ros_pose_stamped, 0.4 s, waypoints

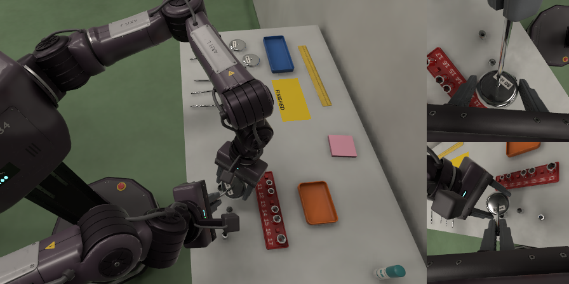R 520 195 1050, 0 64 -77, 65 -58 -49, 5. L 521 275 958, 0 -25 -97, -100 0 0, 69. Camera 632 39 1623, -30 41 -86, 82 58 -1
right_pose: {position: {x: 0.5196, y: 0.1945, z: 1.0500}, orientation: {x: -0.881, y: -0.326, z: -0.121, w: 0.321}}
right_gripper: {position: 0.0049}
left_pose: {position: {x: 0.5206, y: 0.2751, z: 0.9582}, orientation: {x: 0.700, y: -0.703, z: 0.090, w: 0.087}}
left_gripper: {position: 0.0693}

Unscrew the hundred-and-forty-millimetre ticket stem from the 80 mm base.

right_pose: {position: {x: 0.5197, y: 0.1946, z: 1.0507}, orientation: {x: -0.664, y: -0.664, z: -0.246, w: 0.242}}
right_gripper: {position: 0.0000}
left_pose: {position: {x: 0.5203, y: 0.2753, z: 0.9581}, orientation: {x: 0.701, y: -0.703, z: 0.089, w: 0.087}}
left_gripper: {position: 0.0594}
